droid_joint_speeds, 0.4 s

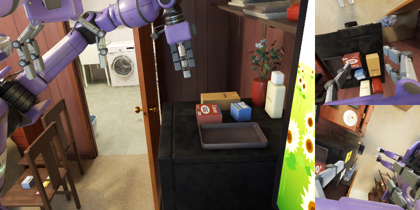R joints 155 71 -78 97 136 -115 -23, 397 -114 1433, 0 0 -100, -100 -7 0, 128. L joints 142 63 -101 64 115 -94 24, 687 219 1312, 17 -1 -99, 7 100 0, 100. Torso joints 469. Camera 576 -626 1565, 0 91 -41, 100 -4 -9

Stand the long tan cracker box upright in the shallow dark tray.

[0.00, 0.00, 0.00, 0.01, 0.01, 0.00, -1.33, 0.00, -0.29, -0.35, 0.00, -0.69, -0.05, 0.25, -0.43, 0.22, 0.000]
